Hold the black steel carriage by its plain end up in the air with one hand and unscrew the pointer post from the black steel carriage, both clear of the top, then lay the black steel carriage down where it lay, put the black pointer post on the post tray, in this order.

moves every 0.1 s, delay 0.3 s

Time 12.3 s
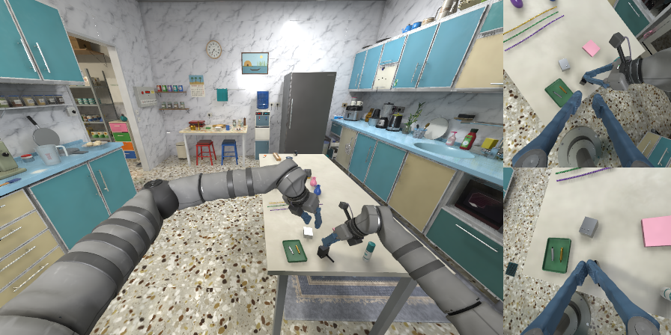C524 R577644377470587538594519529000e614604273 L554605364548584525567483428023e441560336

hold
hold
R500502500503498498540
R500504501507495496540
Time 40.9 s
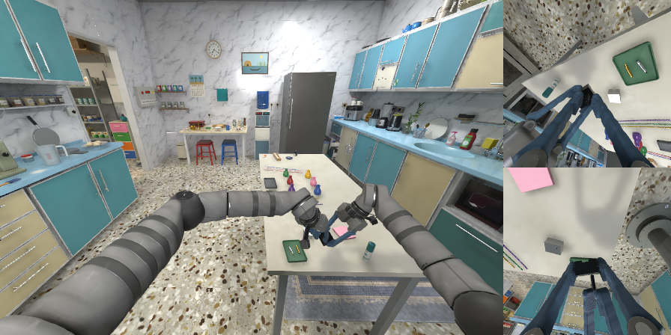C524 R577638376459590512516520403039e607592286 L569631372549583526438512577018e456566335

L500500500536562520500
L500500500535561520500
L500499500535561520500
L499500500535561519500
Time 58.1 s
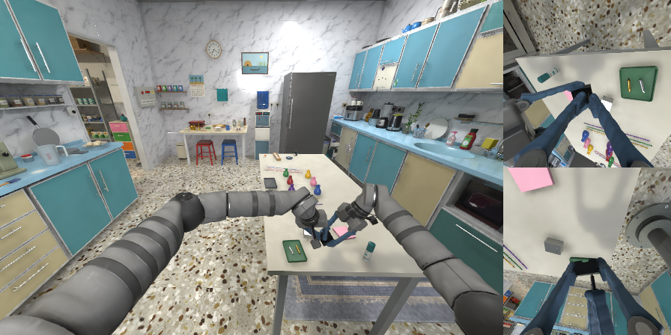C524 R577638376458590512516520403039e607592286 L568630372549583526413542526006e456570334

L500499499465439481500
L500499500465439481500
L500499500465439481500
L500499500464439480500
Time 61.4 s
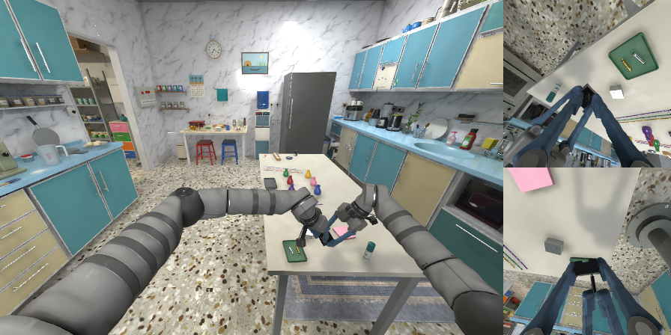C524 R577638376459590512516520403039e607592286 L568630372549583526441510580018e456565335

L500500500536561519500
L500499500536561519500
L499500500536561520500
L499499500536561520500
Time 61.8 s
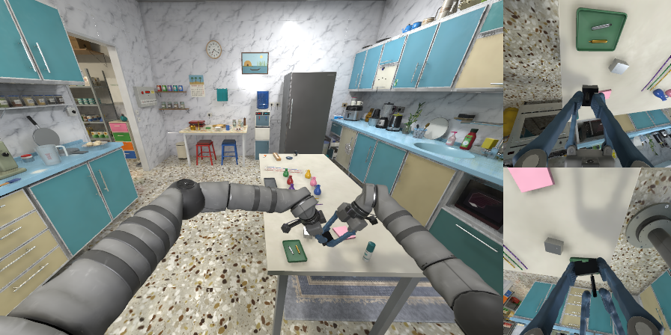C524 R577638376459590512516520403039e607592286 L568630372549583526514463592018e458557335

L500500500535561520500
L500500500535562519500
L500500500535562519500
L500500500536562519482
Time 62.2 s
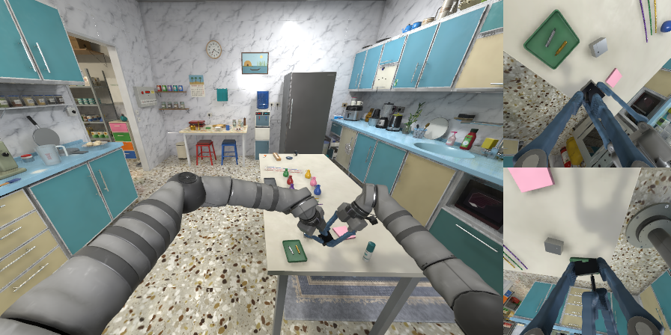C524 R577638376459590512516520403039e607592286 L568630372549583527566445551018e459554334

L500500500536561519500
L500500500533556518500
L499500500520533511500
L500499500503505502500
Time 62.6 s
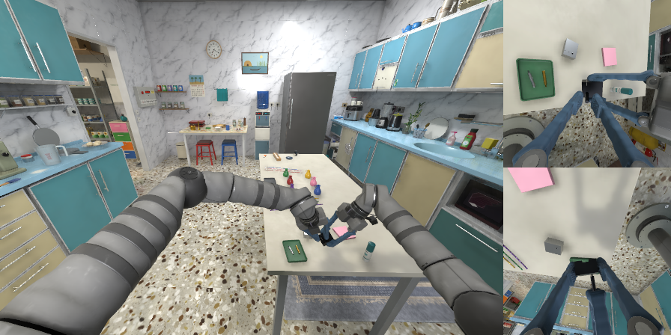C524 R577638376459590512516520403039e607592286 L568630372549583526585460466018e460549334

L500500500486475492500
L500500500474456486500
L500500500468445483500
L500500500465441481500
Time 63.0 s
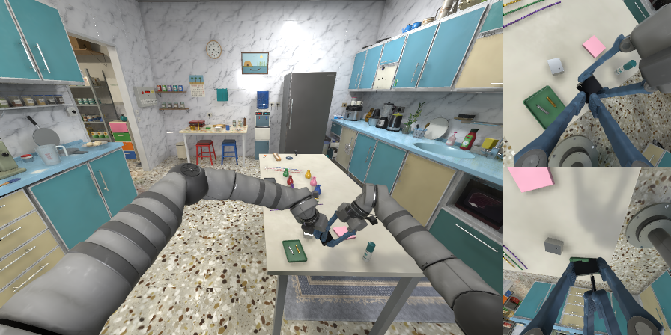C524 R577638376458590512516521403039e607592286 L568630372549583526571480432007e461548333

L500500500464440481500e496509502
L500500500464439480500
L500500499464439481500
L500500499464439481500
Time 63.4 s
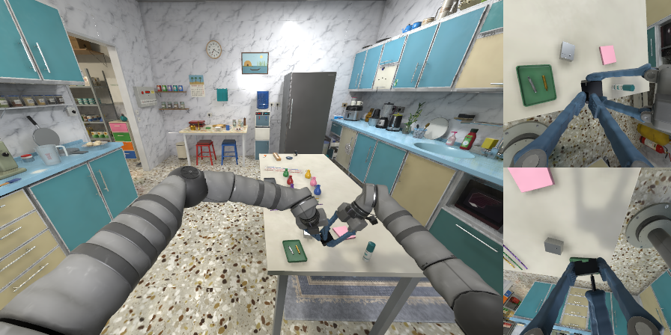C524 R577638376459590512516520403039e607592286 L568630372548583526587454485006e460550334

L500500499464439481500
L500500500465439481500
L500500500465439481500
L500500500465439481500
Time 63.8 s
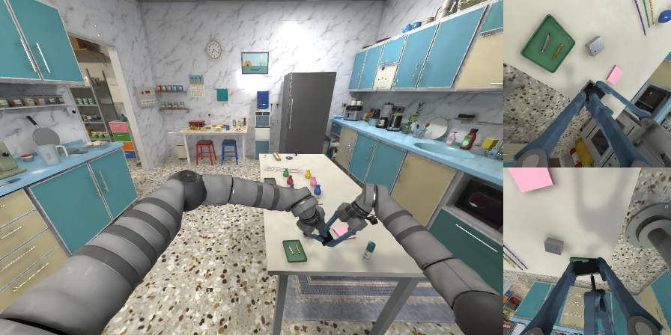C524 R577638376458590512516520403039e607592286 L568630372549584526554448566006e459554334

L500500500464438480500
L500500500464438480500
L500500500464439480500
L501500500464439481500
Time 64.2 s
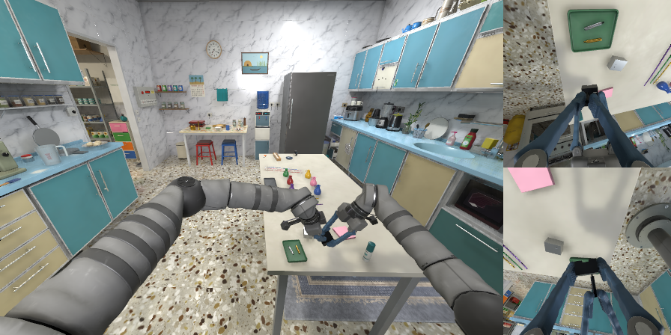C524 R577638376459590512516520403039e607592286 L568630372548583526489476596006e457560335

L500500500464439481500
L500499500464439481500
L500499500465439481500
L500499500465439481500
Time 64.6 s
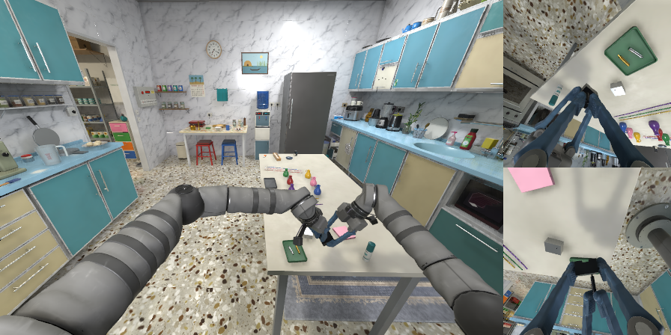C524 R577638376459590512516520403039e607592286 L568630372549583526430520568006e456566335

L500499500464439481500
L500499500464439480500
L500499500464439480500
L500499500465438481500
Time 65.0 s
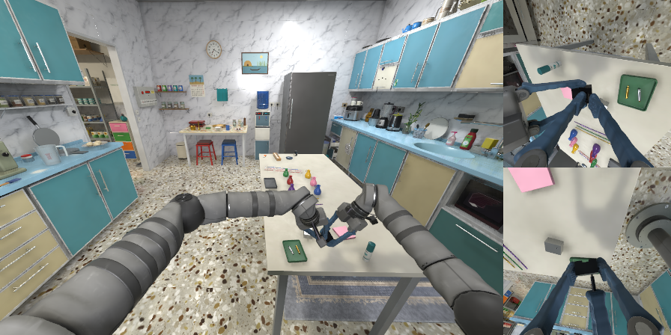C524 R577638376458590512516520403039e607592286 L568630372548583526413548508006e456571334

L500499499464439481500
L500499499464439481500
L500499499464439480500
L500499500466442482500
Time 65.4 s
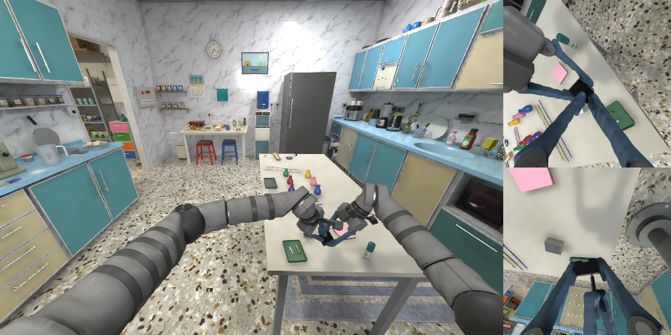C524 R577638376458590512516520403039e607592286 L568630372549583526451551429006e456580332

L500499500475457487500
hold
hold
hold
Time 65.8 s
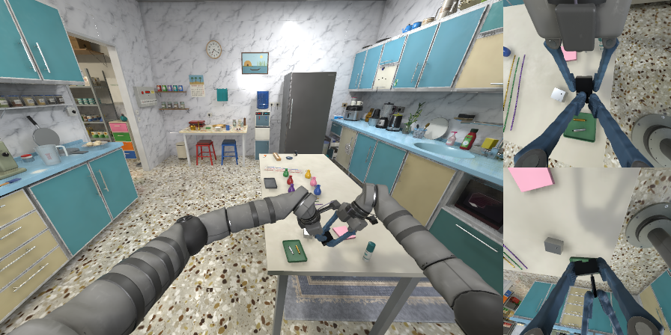C524 R577638376458590512516520403039e607592286 L568630372549583526517521404006e458588330

hold
hold
L500500499500500500511
L500500499501501500500
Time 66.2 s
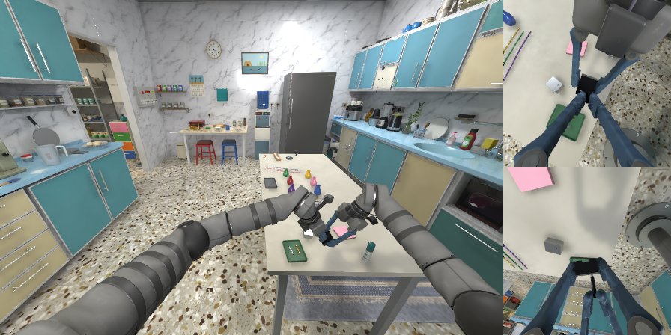C524 R577638376458590512516520403039e607592286 L568630372548583526531512406006e458589330

L500500500505509502500
L500500500511520506500
L500501500520535511500
L500501500528547515500
L499501500533556517500
L499500500535559519500
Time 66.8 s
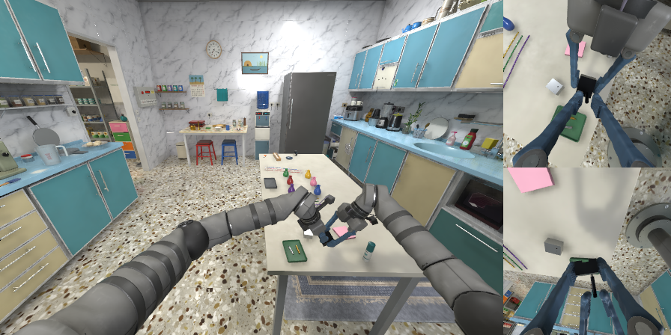C524 R577639376459590512516520403039e607592286 L568630372549583526519519404018e458587330

L499500500535561519500e496472507
L500500500536561519500
L499500500536561519500
L499500500536561519500
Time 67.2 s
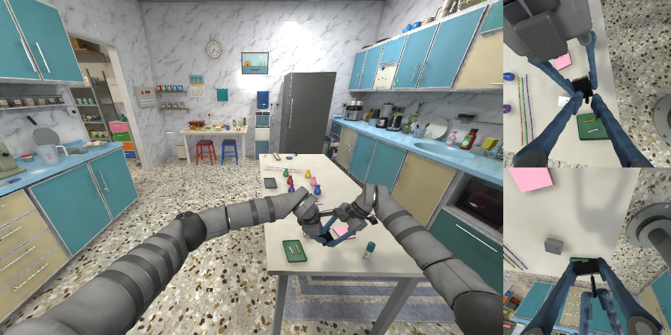C524 R577638376459590512516520403039e607592286 L568630372549583526467546418018e456582332

L499499500535561520500
L500500500535561520500
L500500500535561520500
L500500500536561519500
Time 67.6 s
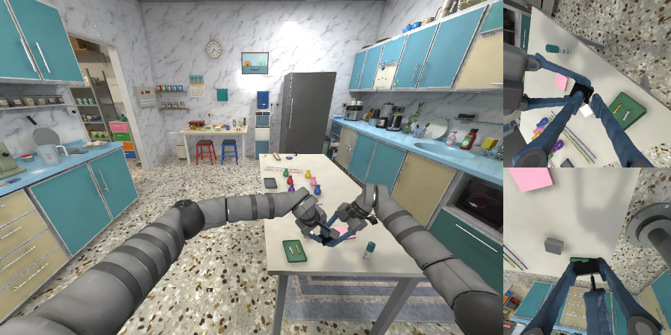C524 R577638376459590512516520403039e607592286 L568630372549583527419555479018e455574334

L500499500536562519500
L500500500536562519500
L500500500535561519500
L499500500535561519500
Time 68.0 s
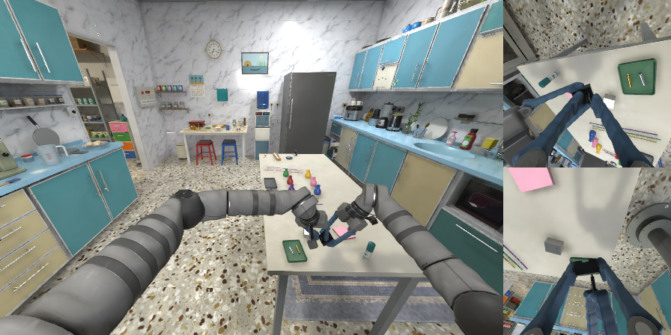C524 R577638376459590512516520403039e607592286 L568630372549583526420530553018e456566335

L499500500535561519500
L500500500536561519500
L500500500536562519500
L500500500536561520500
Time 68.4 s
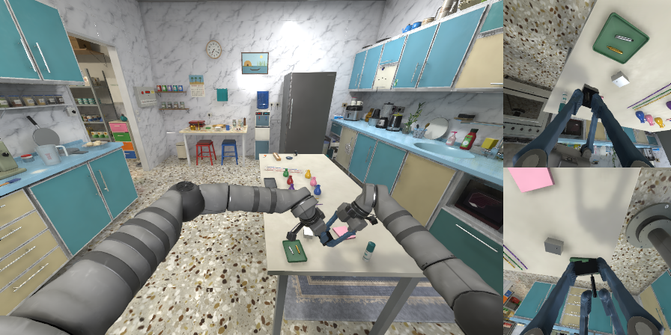C524 R577638376459590512516520403039e607592286 L568630372549583526471487595018e457560335

L500499500536561520500
L500500500536561520500
L499500500535561519500
L499500500535562519500
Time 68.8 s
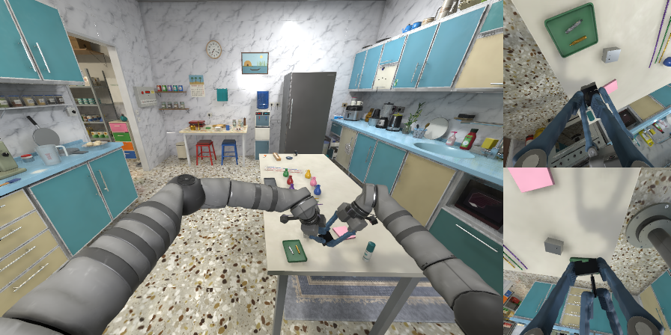C524 R577638376459590512516520403039e607592286 L568630372549583526540452578018e458555334

L500500499535562519500
L500499500536562520482
L500500500536561519500
L500500500533556518500
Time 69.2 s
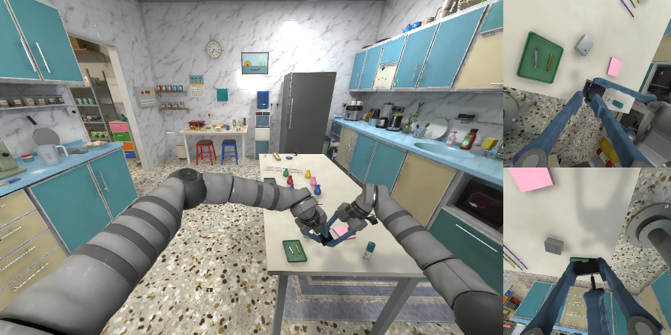C524 R577638376459590512516520403039e607592286 L568630372549583526583447514018e459551334

L500500500519533511500
L500500500503505502500
L500500500486475492500
L500500500474456486500
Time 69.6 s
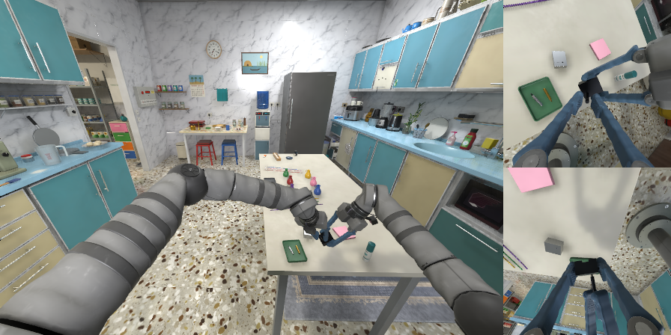C524 R577638376459590512516520403039e607592286 L568630372549583526573477435007e461547333

L500500500468445483500
L500500500465441481500
L500500500465439481500
L500500500464439481500
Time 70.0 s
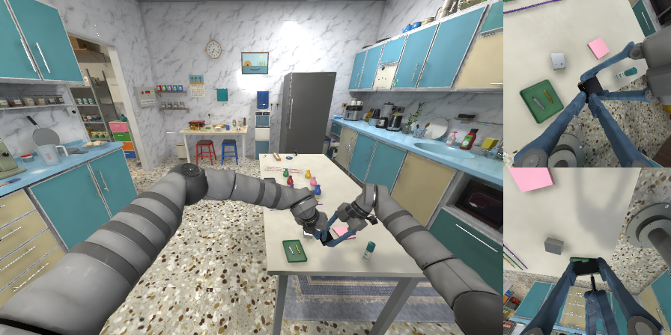C524 R577638376459590512516520403039e607592286 L568630372549583526583465458006e461549333

L500500500464439481500
L500500500464439480500
L500500500465439480500
L500500500465439481500e495512501
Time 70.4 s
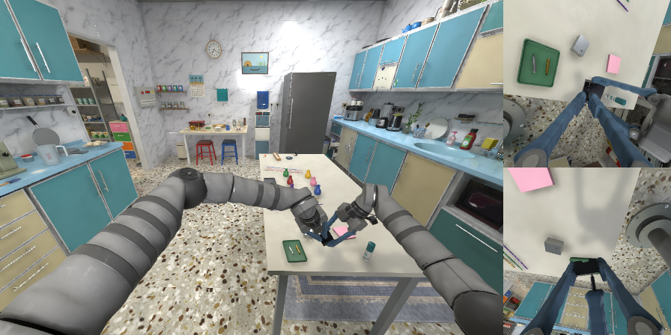C524 R577638376459590512516520403039e607592286 L568630372548584526581446523006e460551334

L500500500464439481500e496512501
L500500500464439481500
L500500500464439480500
L500500500464438481500
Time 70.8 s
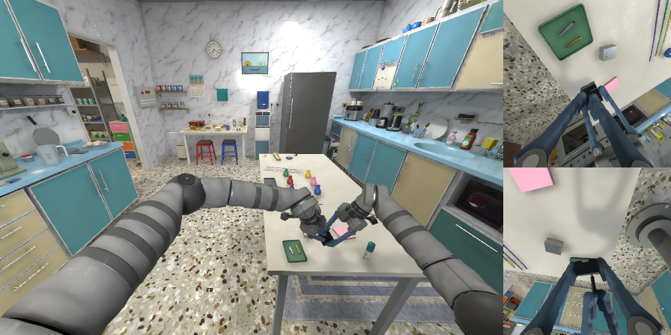C524 R577638376459590512516520403039e607592286 L568630372549583526524459588006e458557335

L500500500464439481500
L500500499464439481500
L500500500465439481500
L500500500465439481500
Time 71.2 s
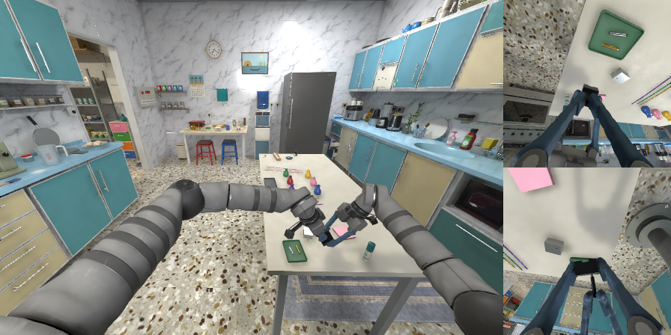C524 R577638376459590512516520403039e607592286 L568630372549583526456498590006e457562335

L500499500464439481500
L500499500464438480500
L500499500464438480500
L500499499464438481500
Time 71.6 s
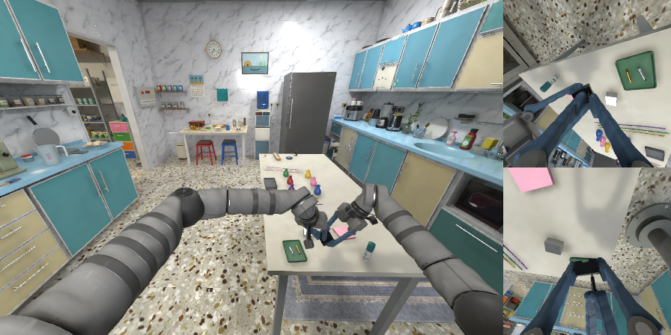C524 R577638376459590512516520403039e607592286 L568630372549583526418534546006e456566335

L500499499464439481500
L500499499464439481500
L500499500465439481500
L499500500465439481500
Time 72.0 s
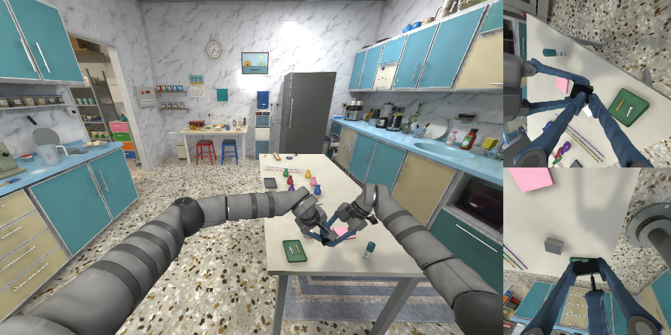C524 R577638376458590512516520403039e607592286 L568630372549583526427555461006e456575334

L500500500465439481500
L500500499466442482500
L500500499475457486500
hold
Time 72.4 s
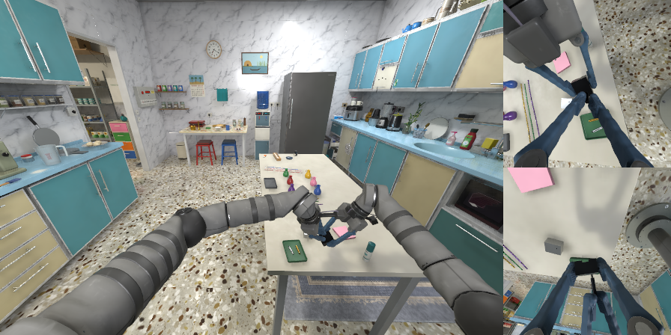C524 R577638376459590512516520403039e607592286 L568630372549583526474542413006e456581332

hold
L500500500
hold
hold
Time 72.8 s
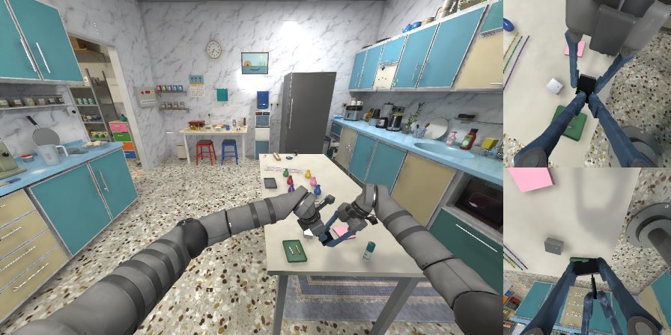C524 R577638376458590512516520403039e607592286 L568630371549583526529513405006e457588330

L499499500
L499498499
hold
hold
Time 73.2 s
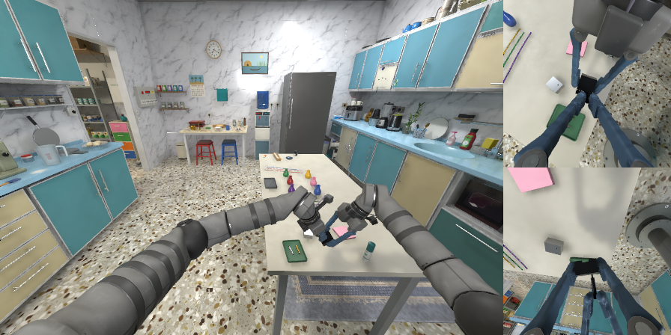C524 R577638376459590512516520403039e607592286 L568630371549583526530512405006e457588330

L500499500
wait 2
L492492498
L482484496
L467477497
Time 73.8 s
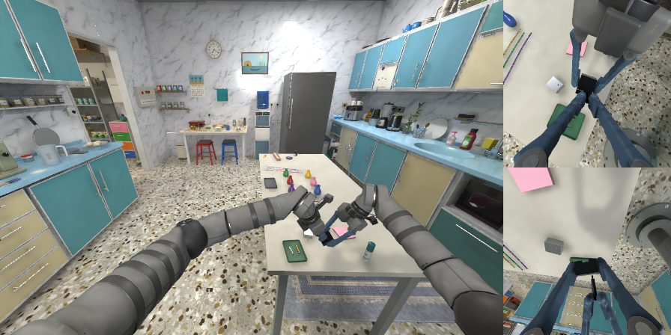C524 R577638376459590512516520403039e607592286 L568629371549583526530512405006e457588330

R500499500501498500500 L457476498
R500499500505488498500 L457479500
R500499500511475497500 L463483500501503501500e465487505
R501498500519459494500 L476489500510519507500e475482505
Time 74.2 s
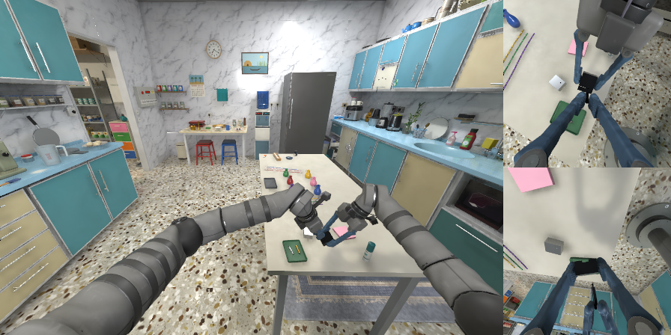C524 R577638376458590512516521403039e607592286 L563625371549583527530513406006e452586331

R501499500525447493500 L487494500521537512500
R501499500528439492500 L495498500530552517500
R500499500529436492500 L499499500534559519500
R500498500529437492500 L500500500536561519500
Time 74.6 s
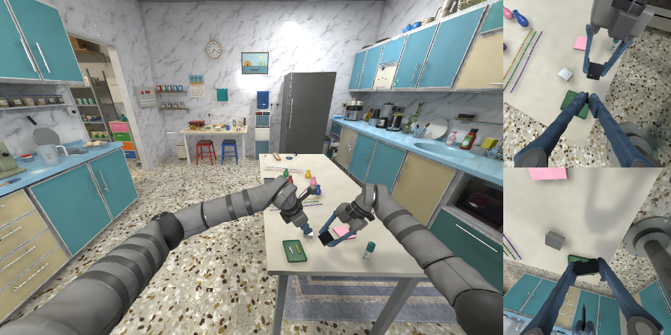C524 R577638376459590512543531415039e608590286 L551619371549583527521518404006e439581333

R500500500527442492500 L500500500536562519500
R501505500517454490500 L499500500536562519500
R501510500507467487500 L499500500536562520500
R500515499500477485500 L499500500537562520500
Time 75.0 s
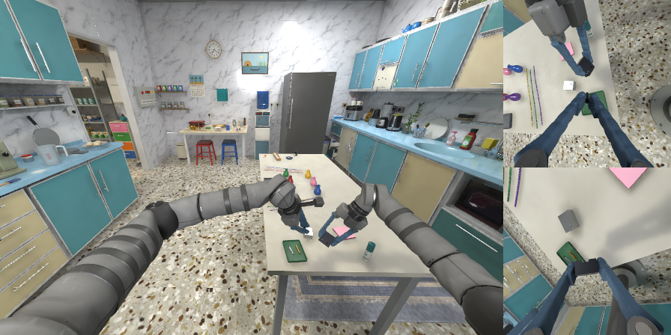C524 R577638376459590512587543474039e610587286 L550619370549583526457549424006e437573335

R501516499497482483500 L500500500537563520500
R501517499496484483500 L500499500536563519500
R502516500495485482500 L500499500536563519500
R502516500495485482500 L499500500536562519500
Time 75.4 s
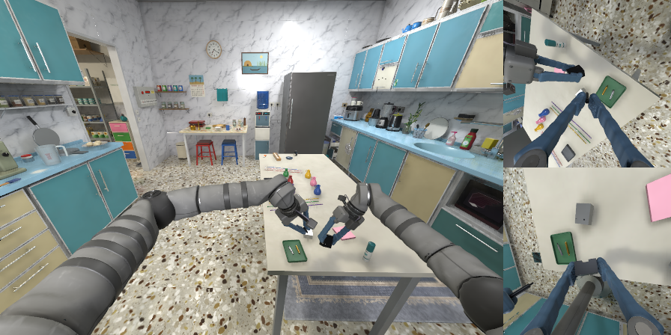C524 R577641376466594507594534511039e607584289 L550619371549583526418554482006e437567336

R501516500495485482500 L499500500535560518500
R501516500496486483500 L498504500527546511500e493489500
R501516500496488485500 L496509501518532502500e484503499
R501516501497491489500 L492517501510522493500
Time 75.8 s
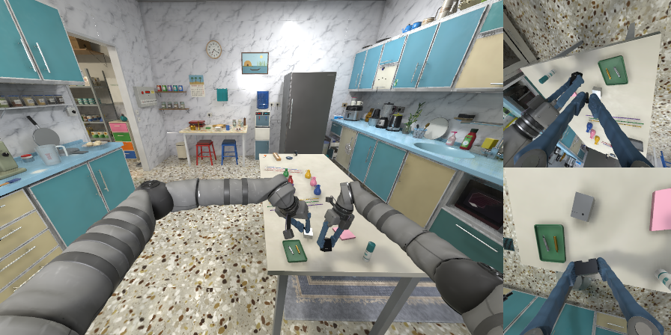C524 R577648376486599497595515528039e596579296 L550619370549583526427522565006e437559336

R501516501 L490522501507519488500
R500514500 L489525501506519485500
R500511500500499499505 L489526501506519484500
R499507501501499500500 L488527501506519484500
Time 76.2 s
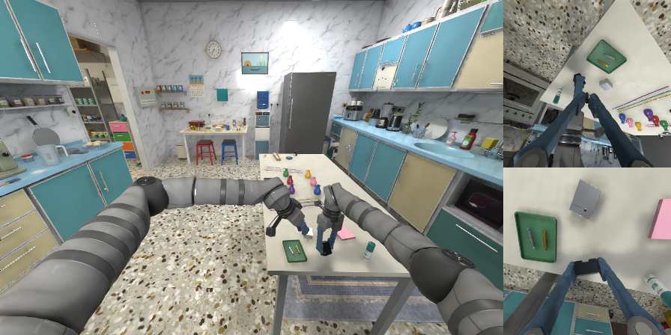C524 R577653376502600492592502540039e587579300 L549622371556579524456504590006e430562335

R498505503 L488526501506519484500
R498503504502500500500 L489523501506516486500
R498503505502500501500 L491517502505513488500
R497505505503500501500 L494511501503508492500
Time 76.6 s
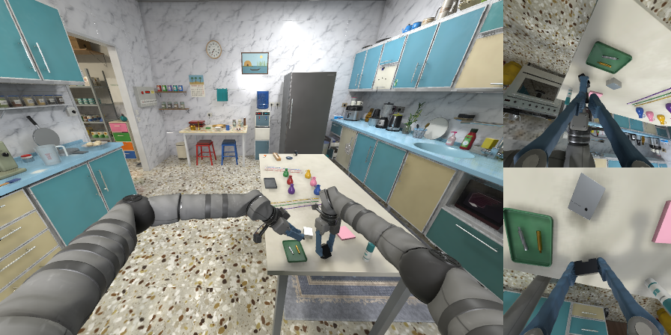C524 R577657376503600492591500541039e586580300 L545631371572568515477503597006e420576332

R497506506503500502500
R497507506503500502500
R497508506503500502500
R498509505503500501500
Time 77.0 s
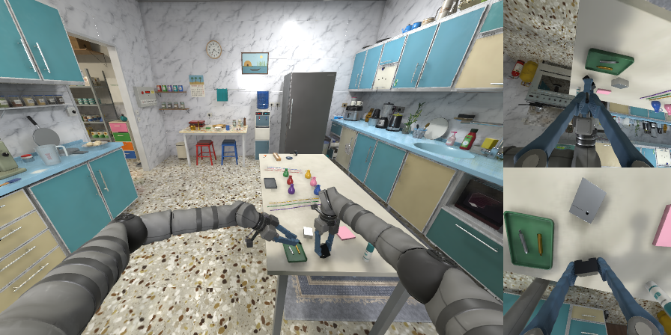C524 R577658378503600494591500541040e586581300 L542636371581558507491501600006e416585329

R498509504503500501500
R499508502503500501500
R499507501
L500500500
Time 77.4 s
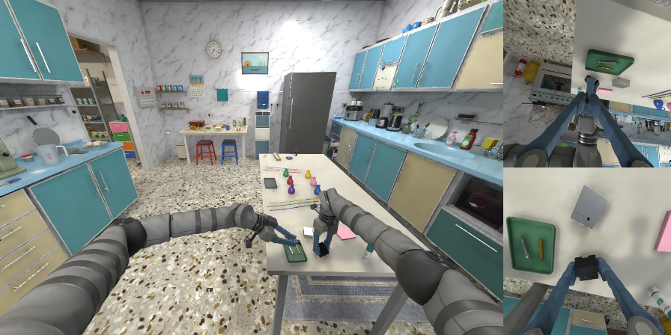C524 R576659380502600497591500541040e585582300 L542636371582557507491501600006e416585329

R500503500
R500502500
R500501500
hold
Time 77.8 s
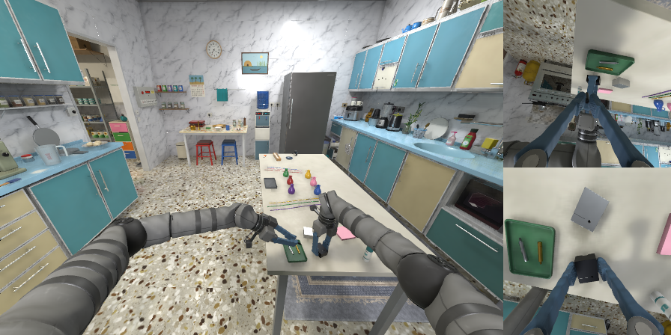C524 R575661381501600499591500541039e586583299 L542636371582557507491501600006e416585329

hold
R500499500
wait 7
R500500500500500500523
hold
hold
hold
hold
